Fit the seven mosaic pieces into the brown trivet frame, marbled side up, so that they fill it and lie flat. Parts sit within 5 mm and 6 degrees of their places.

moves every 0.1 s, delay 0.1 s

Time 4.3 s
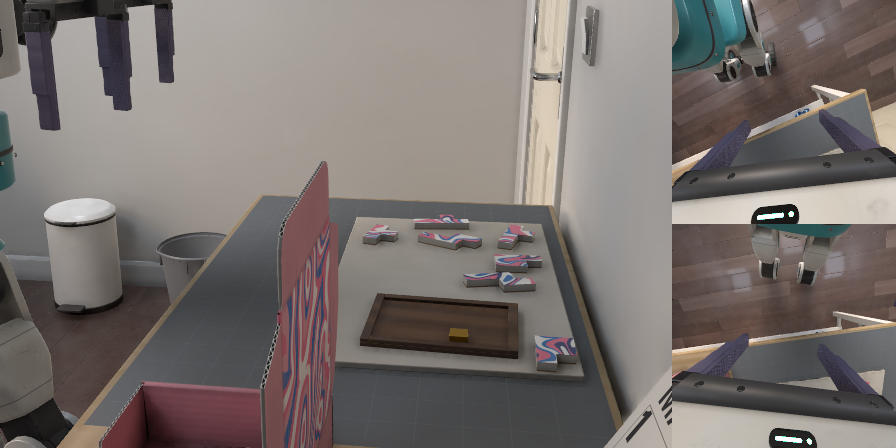C518 R419555523500600500542500591128e379498461 L422557591500600500542500591128e405488664

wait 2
L501500501
L503499502499498500500
L504498503498497500500e496504506
L506498505498497499500e493504507
L508497506497496499500e493507508
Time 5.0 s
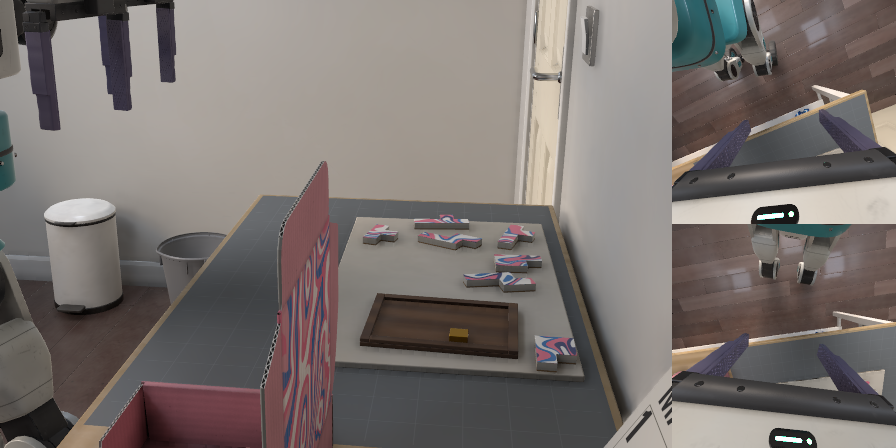C518 R419555523500600500542500591128e379498461 L423556592500600498540501592128e405489666

L509497506497495500500e493509510
L510498507496495500500e493511510
L510498508496495500500e493514513
L510498509495494500500e492515512
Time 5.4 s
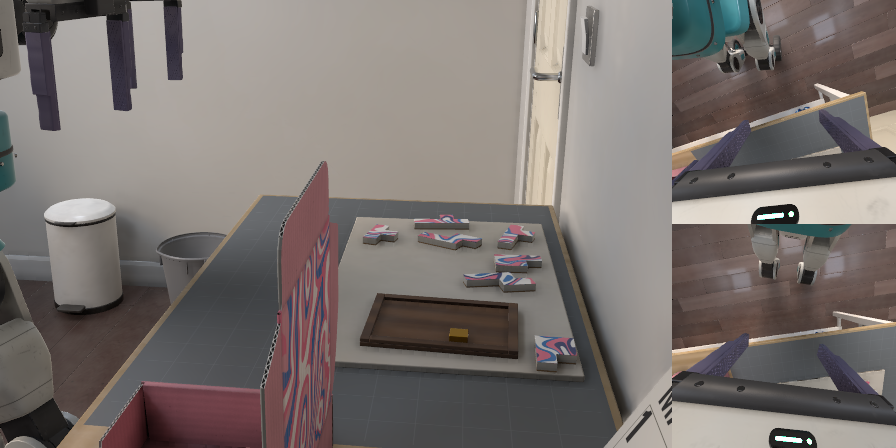C518 R419555523500600500542500591128e379498461 L426555594501600494535505594128e401494670

L511499509494494500500e492517512
L511500508494495500500e494520512
L511501508494495501500e496521510
L511503507494496502500e498523509
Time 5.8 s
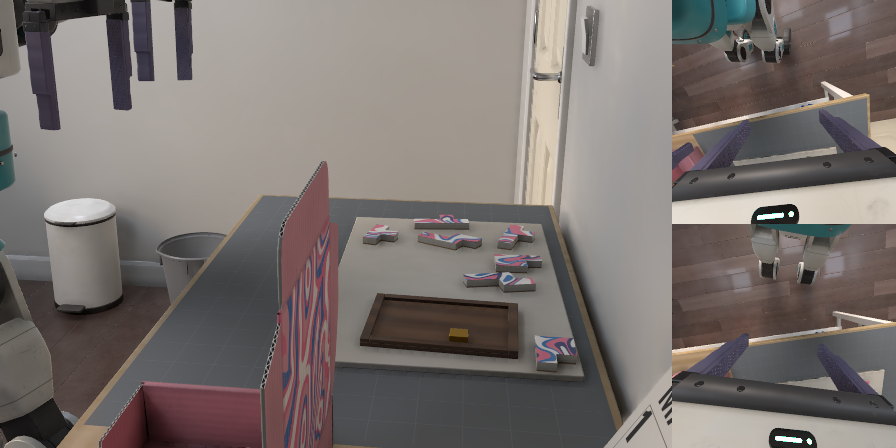C518 R419555523500600500542500591128e379498460 L431555598501599484526515595128e398502676

L510504505494497502500e500524508
L510505502494497502500e503525506
L509507500494499502500e506525503
L509508497494501503500e510527501
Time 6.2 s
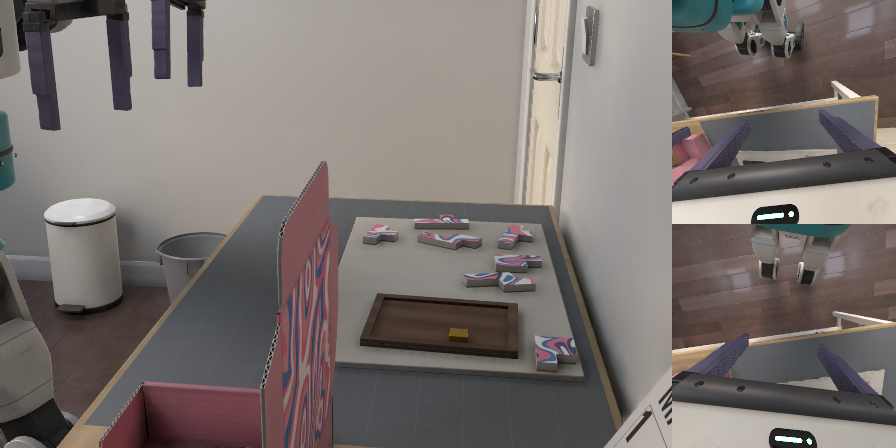C518 R419555523500600500542500591128e379498460 L436556600499596474520526595128e399513679

L509508495495502503500e514525498
L508508492496503502500e515522497
L508508490497504502500e518520493
L508508488498505502500e521519490
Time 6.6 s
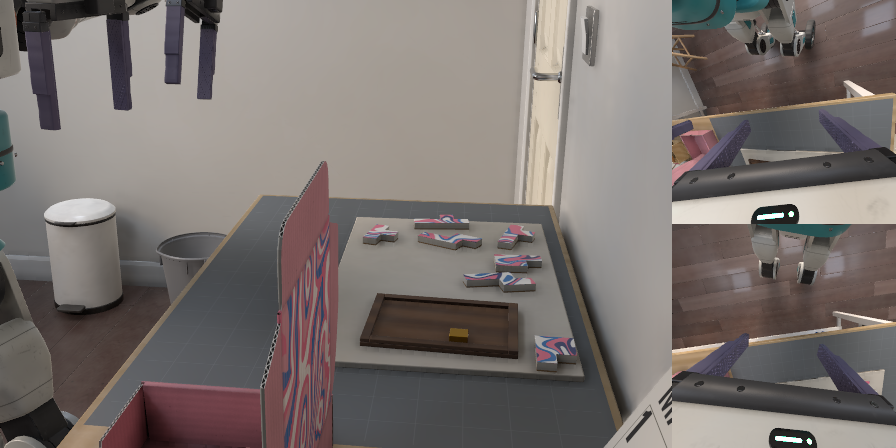C518 R419555523500600500542500591128e379498460 L440560598494594466521535591128e404524679

Re500499501 L508508486500506501500e522513488
L507506485501506500500e522508487
L508505484502507499500e524505485
Re499499499 L508505486503508499500e522500484
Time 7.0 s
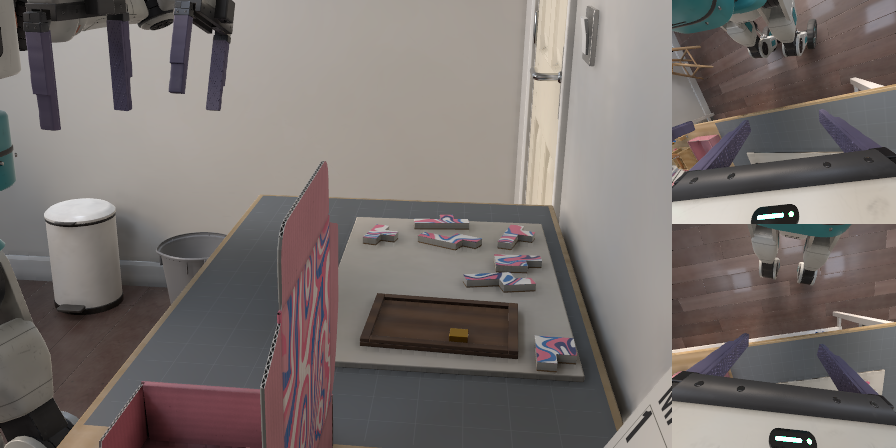C518 R419555523500600500542500591128e379498461 L443563592489593465528537589128e413530674

L507504488504507499500e521496485
Re499499500 L508502489506506498500e519493484
L508501491506506497500e517491483
L508499493507506496500e514489486
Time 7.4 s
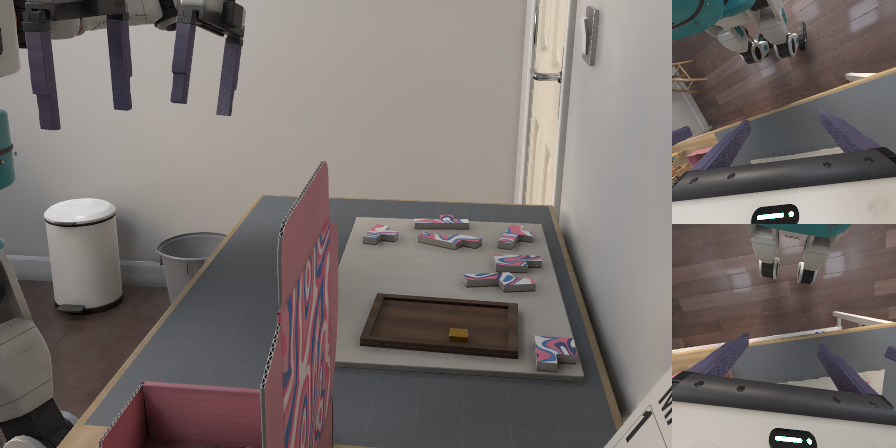C518 R419555523500600500542500591128e379497461 L446565587487595471537531587128e423529666

Re501503500 L508499495507505496500e513486486
L509498496507504496500e511484486
L509498498507504496500e509486488
L509497500507503496500e507485489
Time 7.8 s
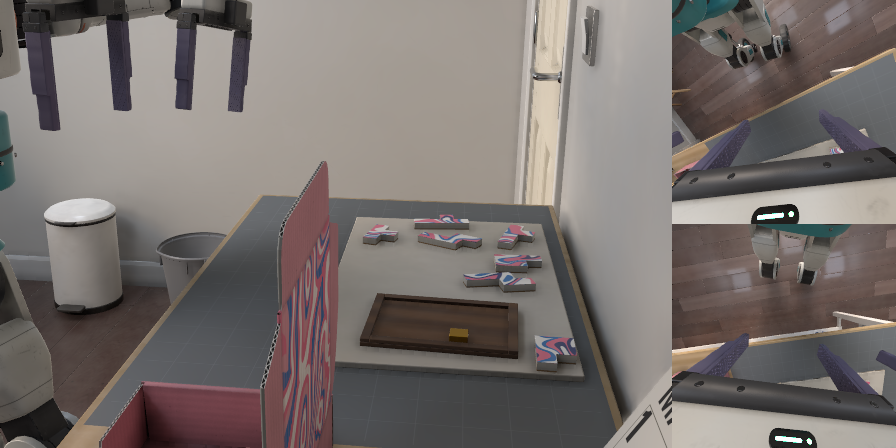C518 R419555523500600500542500591128e379498461 L450564584491598484547518587128e429523660

L508496501506502496500e505486491
L507496501506502496500e504488492
L506497501505501497500e503489493
L506497501504501497500e502491495
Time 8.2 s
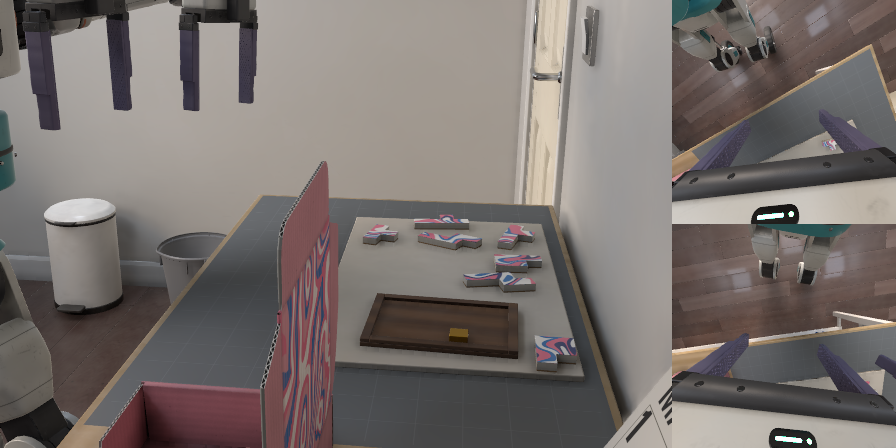C518 R419555523500600500542500591128e379498461 L454563584496600495551506586128e431517655

L504497502503501498500e501493497
L502498502502500499500e500495498
L502499501501500499500
L501500500
